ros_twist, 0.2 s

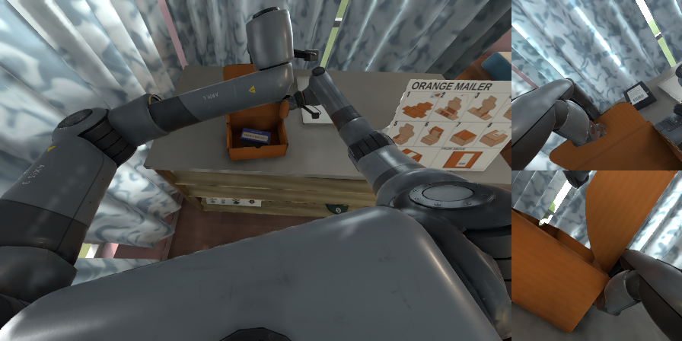R 610 -189 816, 0 60 -80, 11 80 59, 0, tips 17 40 123, 24 51 124, 6 50 124, -13 51 121. L 589 -160 1063, 37 -4 -93, -92 15 -37, 0, tips 17 -37 123, 24 -52 125, 6 -53 124, -13 -53 122. Base. Head -14 62. Camera 113 -16 1354, 46 -11 -88, -24 -97 0

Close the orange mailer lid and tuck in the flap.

right_twist: {linear: {x: 0.000, y: 0.000, z: 0.000}, angular: {x: 0.00, y: 0.00, z: 0.00}}
right_gripper: {position: 0.000}
right_thumb: {thumb_x: 0.000, thumb_y: 0.000, thumb_z: 0.000}
right_index: {index_x: 0.000, index_y: 0.000, index_z: 0.000}
right_middle: {middle_x: 0.000, middle_y: 0.000, middle_z: 0.000}
right_ring: {ring_x: 0.000, ring_y: 0.000, ring_z: 0.000}
left_twist: {linear: {x: -0.055, y: 0.010, z: -0.020}, angular: {x: -0.10, y: -0.67, z: -0.01}}
left_gripper: {position: 0.000}
left_thumb: {thumb_x: 0.005, thumb_y: -0.031, thumb_z: -0.018}
left_index: {index_x: 0.000, index_y: 0.018, index_z: -0.011}
left_middle: {middle_x: 0.000, middle_y: 0.009, middle_z: -0.007}
left_ring: {ring_x: 0.000, ring_y: 0.006, ring_z: -0.006}
cmd_vel: {linear: {x: 0.000, y: 0.000}, angular: {z: 0.00}}
head: {pan: 0.00, tilt: 0.00}
